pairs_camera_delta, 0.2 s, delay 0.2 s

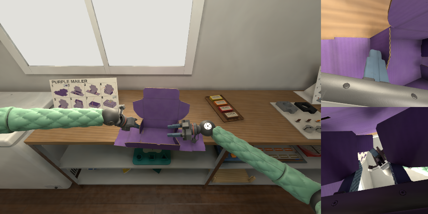R 53 139 740, -97 11 20, -8 65 -75, 50. L -138 123 791, 54 35 76, 84 -14 -52, 0. Base. Head 0 40. Camera 1479, 0 -76 -65

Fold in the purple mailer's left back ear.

R: position x=+2 y=+5 z=+4 rotation rx=-0.3 ry=-0.2 rz=+0.2 grip=+1 | L: position x=+53 y=-10 z=+14 rotation rx=+5.1 ry=-5.8 rz=+1.7 | base forward=+0 left=+0 turn_left=+0.1 | head pan=+0.2 tilt=+0.0
